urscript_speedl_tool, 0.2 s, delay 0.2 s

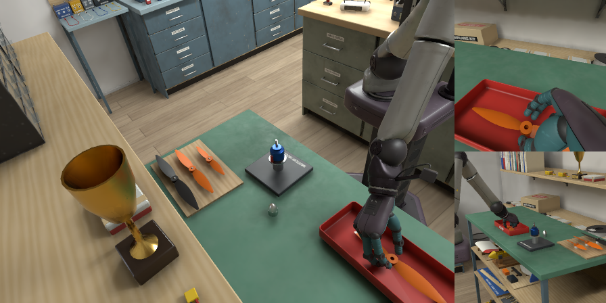R 264 689 355, 30 84 -45, -83 0 -56, 33, tips 15 23 124, 24 70 126, 7 72 125, -10 40 61, -22 39 55. Camera 711, -10 67 74, 99 15 0

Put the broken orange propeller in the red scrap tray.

speedl(in_tool([0.060, 0.006, -0.120, -0.02, -0.02, -0.01]), a=5)
rq_move(164)
set_thumb([0.000, 0.000, 0.000])
set_index([0.000, 0.000, 0.000])
set_middle([-0.004, -0.005, 0.000])
set_ring([0.000, 0.000, 0.006])
set_little([-0.002, -0.001, 0.006])
